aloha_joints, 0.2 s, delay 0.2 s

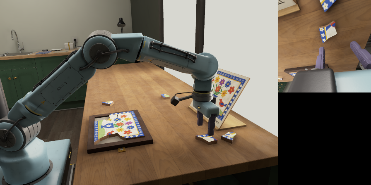R joints 16 46 12 66 -33 82 -27, 682 -105 68, -1 0 -100, -1 -100 0, 62. Torso joints 375. Base. Camera 358 -698 397, 18 94 -30, 98 -20 -5
[0.274, 0.804, 0.214, 1.149, -0.575, 1.438, -0.465, 0.86, 0.375, 0.000, 0.000, 0.000]

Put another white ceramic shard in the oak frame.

[0.248, 0.867, 0.224, 1.041, -0.612, 1.488, -0.565, 0.86, 0.375, 0.000, 0.000, 0.000]
